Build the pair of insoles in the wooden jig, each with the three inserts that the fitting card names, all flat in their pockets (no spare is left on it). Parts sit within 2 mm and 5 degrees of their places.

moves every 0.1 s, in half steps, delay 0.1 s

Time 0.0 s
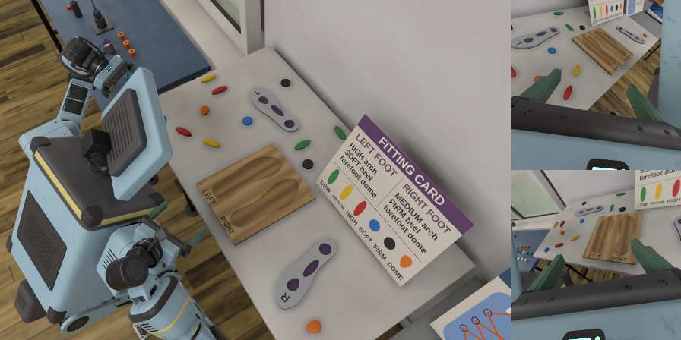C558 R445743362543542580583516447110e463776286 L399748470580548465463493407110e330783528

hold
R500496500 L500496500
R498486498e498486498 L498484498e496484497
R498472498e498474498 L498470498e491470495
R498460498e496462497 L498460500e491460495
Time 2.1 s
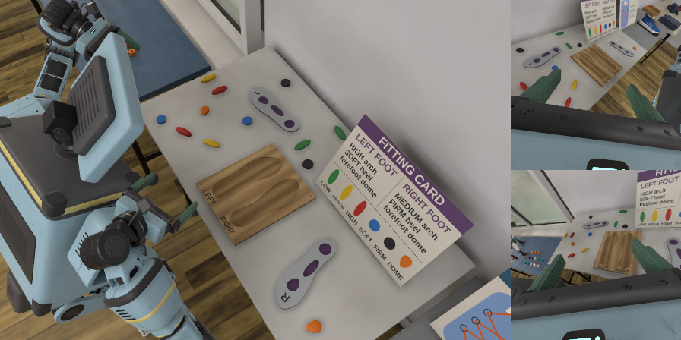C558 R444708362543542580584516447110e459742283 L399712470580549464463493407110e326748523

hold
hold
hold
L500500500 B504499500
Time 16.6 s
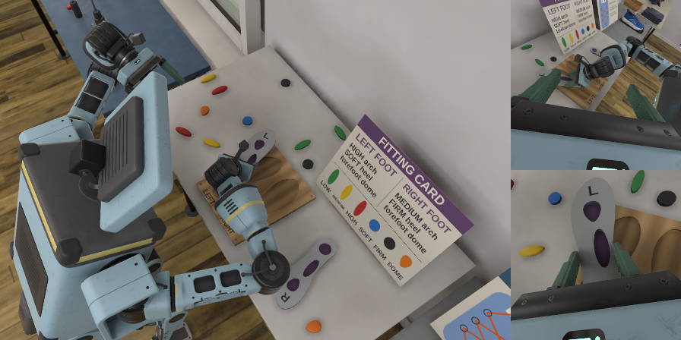C558 R480791433535572560586500449056e498762334 L432712437573549452449493414110e368748501

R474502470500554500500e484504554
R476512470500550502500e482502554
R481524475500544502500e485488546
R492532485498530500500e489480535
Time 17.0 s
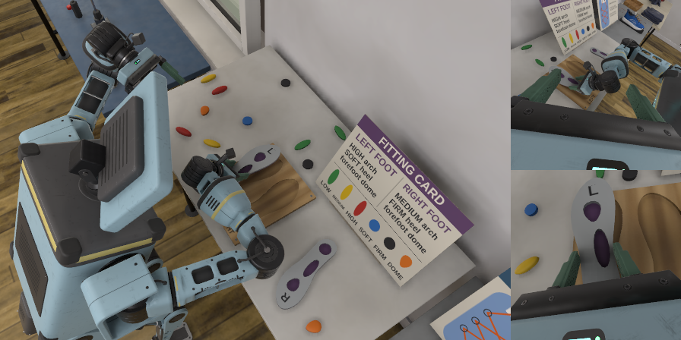C558 R475795427555572541559501419056e494761344 L432712437573549452449493414110e368748501

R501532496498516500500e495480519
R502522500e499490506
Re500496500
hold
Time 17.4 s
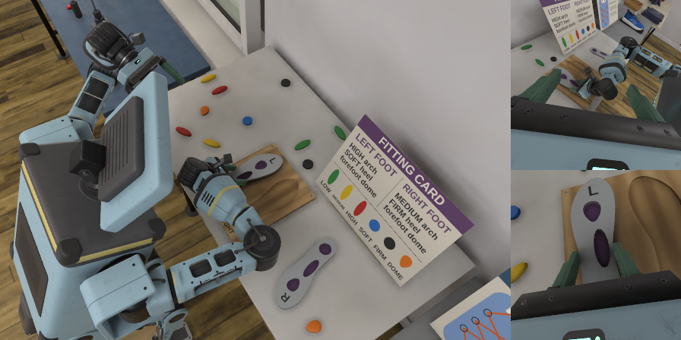C558 R475799427557573538555500417056e494758347 L433712437573549452449493414110e368748501

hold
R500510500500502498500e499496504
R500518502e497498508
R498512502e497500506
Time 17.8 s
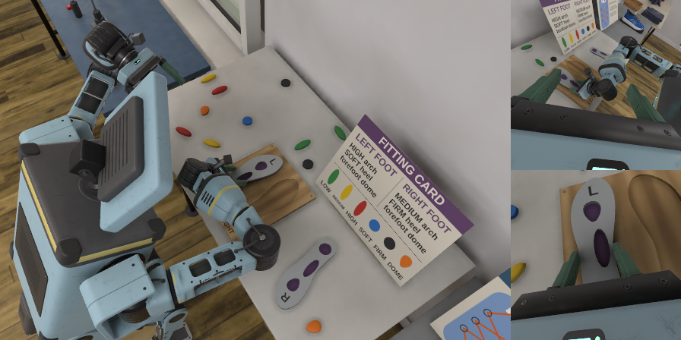C558 R475801427558572538555500416056e493758347 L432712437573549452449493414110e368748501

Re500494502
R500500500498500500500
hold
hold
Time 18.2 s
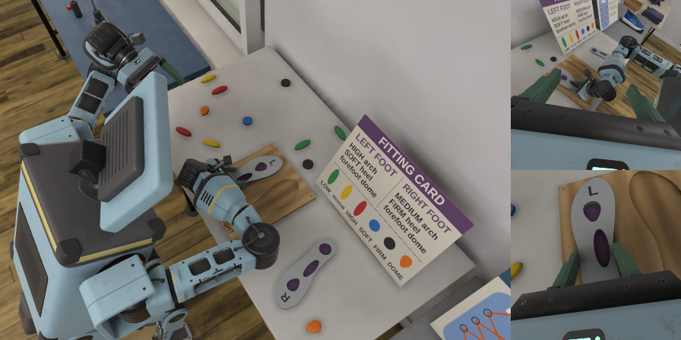C558 R475801427558572537554499416056e493757348 L432712437573549452449493414110e368748501

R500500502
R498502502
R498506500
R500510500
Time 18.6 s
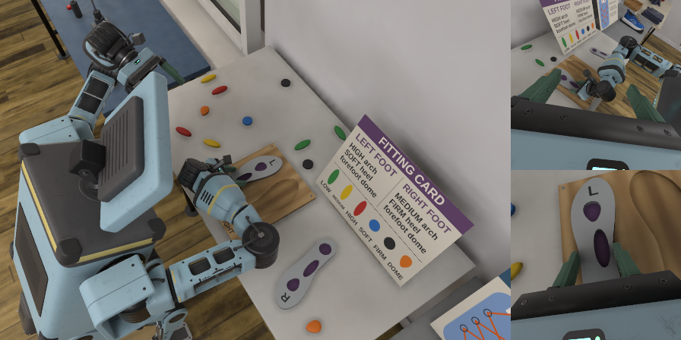C558 R475802427558572537555499416056e493758348 L432712437573549452449493414110e368748501

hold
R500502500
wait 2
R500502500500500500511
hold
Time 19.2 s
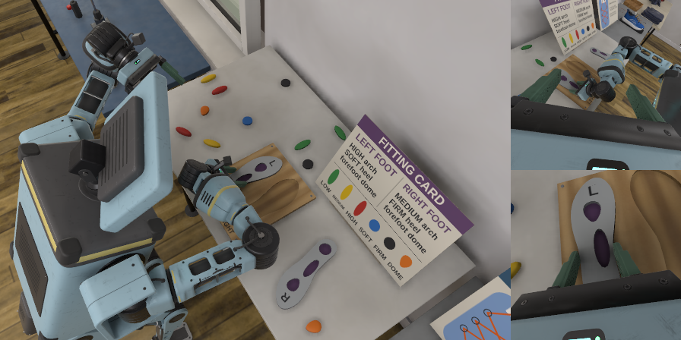C558 R475803427558572537554500416065e493758348 L432712437573549452449493414110e368748501

hold
hold
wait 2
R502478498498496502500
R507456495498490502500
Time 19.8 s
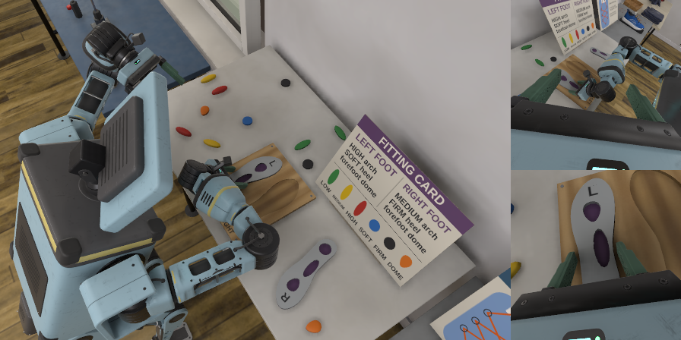C558 R475802427558573537555500416067e494757347 L432712437573549452449493414110e368748501

R514452484495474505500
R522464471493456509518
R529478466491448509500
R528494464491446509500
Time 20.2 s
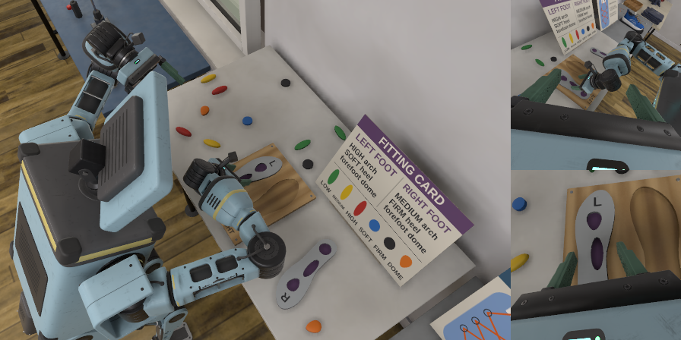C558 R479793422544576547574499433081e500752331 L432712437573549452449493414110e368748501

R525502465491446509500
R526502463489446506500
R528502462487446504500
R528502460487444504500
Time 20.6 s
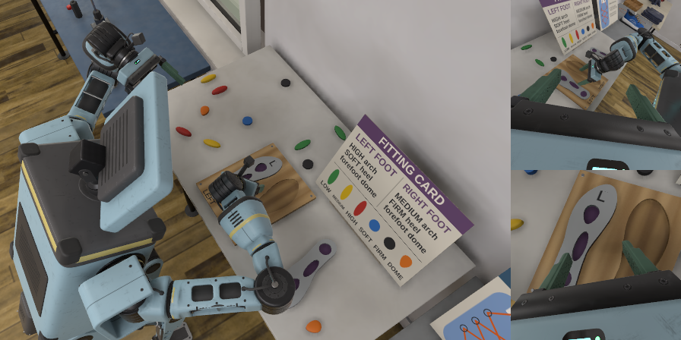C558 R484793414519582554595499468085e501750311 L432712437573549452449493414110e368748501

R528502460488444502500
R528502460488446500500
R528502458486446500500
R528502458486446498500
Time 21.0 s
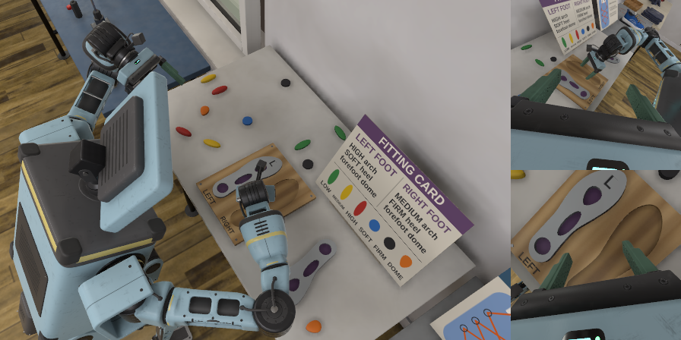C558 R491793405496587549600499510085e501750301 L432712437573549452449493414110e368748501

R528502458486446498500
R531502456486446496500e500492500
R531502456489444494500
R531502454489444494500
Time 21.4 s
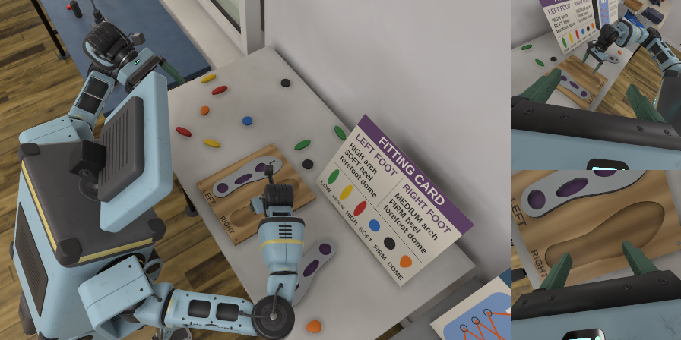C558 R499793395479592534584499554085e500749300 L432712437573549452449493414110e368748501

R533500456489446492500
R535500457489446490500
R535500457491446491500
R535500457491446491500
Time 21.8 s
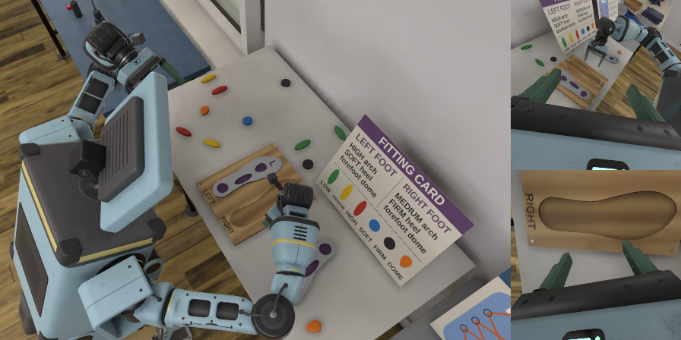C558 R505793386474595519559499581085e501749301 L432712437573549452449493414110e368748501

R535500457494446489500
R537500457494446487500
R537500457496446487500e499488494
R537500457496446489500
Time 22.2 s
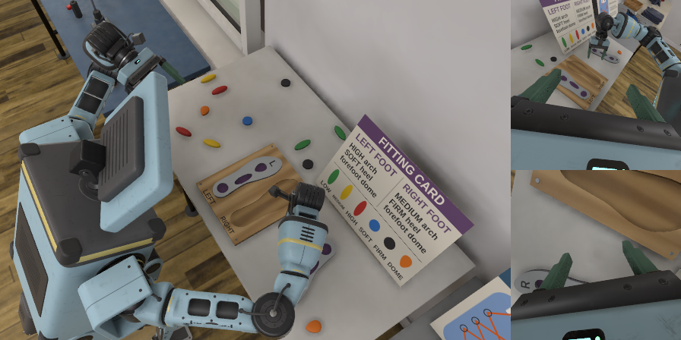C558 R513793377478597506521499598085e501747301 L432712437573549452449493414110e368748501

R539500457498446488500
R538500459500446488500
R538498459502444488500
R538500461502444488500
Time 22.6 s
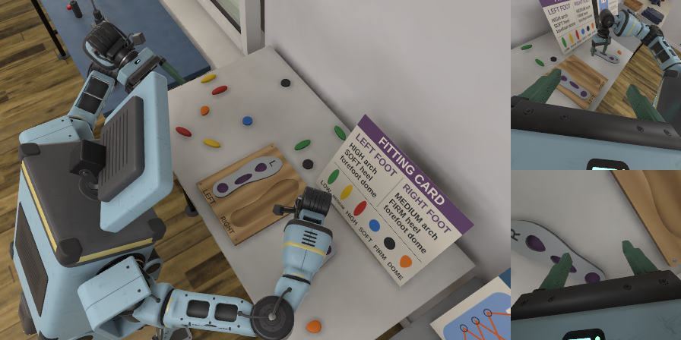C558 R522793368487599498480499598085e500746297 L433712437573549452449493414110e368748501

R536502461502446488500
R536506463503448490500
R532518462505450491500
R526534463505456493500
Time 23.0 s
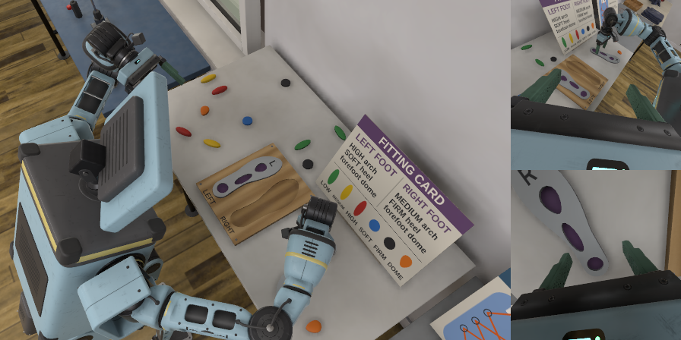C558 R530794359496600498442500582085e498748290 L432712437573549452449493414110e368748501

R512540475505472495500
R502538488502488498500
R499522494
hold
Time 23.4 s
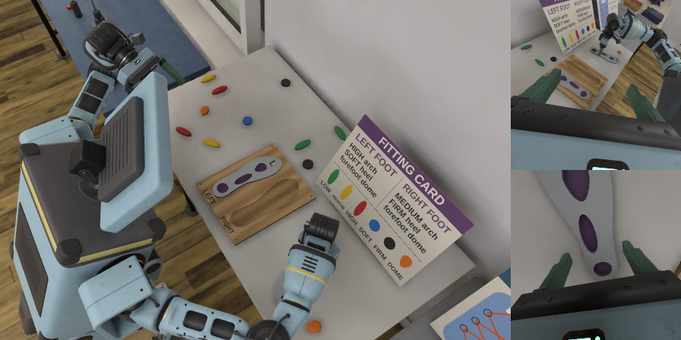C558 R533803355500600500429500570085e497751286 L432712437573549452449493414110e368748501

hold
R500500502
hold
R498504502
R493510503504500503500
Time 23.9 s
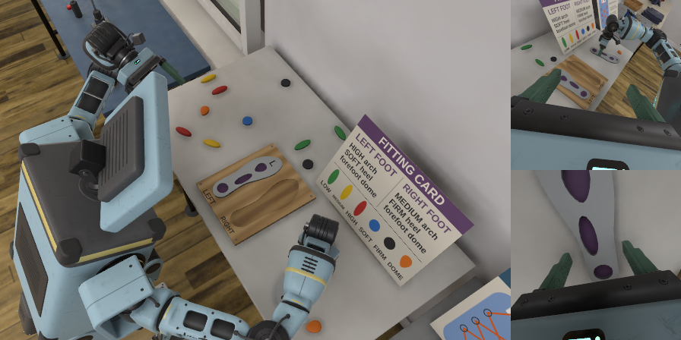C558 R532803355500600500429500570085e497751286 L432712437573549452449493414110e368748501

R492514503e499498496
R496514501
R500510502
R500508500
